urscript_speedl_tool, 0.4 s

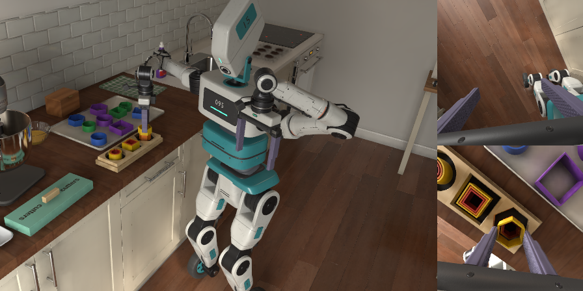R -258 932 1752, 0 100 0, -3 0 100, 53. L 172 707 1182, 0 100 0, -66 0 75, 128. Base. Camera 1017, 4 50 87, 100 -8 0

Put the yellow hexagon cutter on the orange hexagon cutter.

speedl(in_tool([0.000, 0.000, 0.025, 0.00, 0.00, 0.00]), a=5) # right
rq_move(169) # right
speedl(in_tool([0.000, 0.000, 0.000, 0.00, 0.00, 0.00]), a=5) # left
rq_move(0) # left
set_base([0.000, 0.000, 0.000])
